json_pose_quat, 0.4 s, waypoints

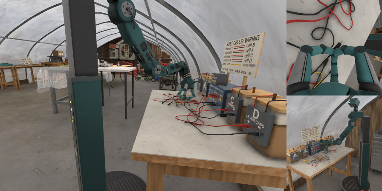R 492 -74 71, -51 -33 -79, -80 51 30, 2, tips 0 -11 137, 6 3 134, -9 5 137. Base. Camera -232 -694 327, 52 82 -25, 84 -53 2
{"arm": {"position": [0.492, -0.074, 0.071], "rotation": [0.321, 0.494, -0.808, 0.010], "gripper": 0.002, "thumb": [0.000, -0.011, 0.137], "index": [0.006, 0.003, 0.134], "middle": [-0.009, 0.005, 0.137]}, "base": [0.000, 0.000, 0.000]}

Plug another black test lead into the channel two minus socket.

{"arm": {"position": [0.453, -0.097, 0.101], "rotation": [0.316, 0.296, -0.898, -0.080], "gripper": 0.000, "thumb": [0.000, -0.002, 0.131], "index": [-0.001, -0.001, 0.129], "middle": [0.002, -0.002, 0.128]}, "base": [0.001, 0.000, 0.000]}
